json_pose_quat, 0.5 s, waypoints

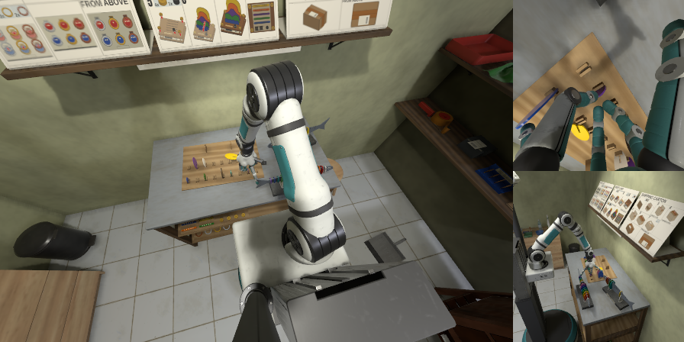R 526 94 65, 5 -1 -100, 6 100 0, 13, tips 0 -15 147, 113 -37 129, 9 11 147, -9 12 147, -112 -36 130. Base. Head -14 59. Camera 8 171 897, 50 -12 -86, -24 -97 0
{"arm": {"position": [0.526, 0.094, 0.065], "rotation": [0.026, 0.029, 0.999, -0.002], "gripper": 0.013, "thumb": [0.000, -0.015, 0.147], "index": [0.113, -0.037, 0.129], "middle": [0.009, 0.011, 0.147], "ring": [-0.009, 0.012, 0.147], "little": [-0.112, -0.036, 0.130]}, "base": [0.000, 0.000, 0.000], "head": [-0.243, 1.032]}

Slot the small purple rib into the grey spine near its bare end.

{"arm": {"position": [0.526, 0.094, 0.047], "gripper": 0.015, "index": [0.112, -0.036, 0.130], "middle": [0.009, 0.012, 0.147], "ring": [-0.010, 0.013, 0.147]}, "head": [-0.240, 1.021]}
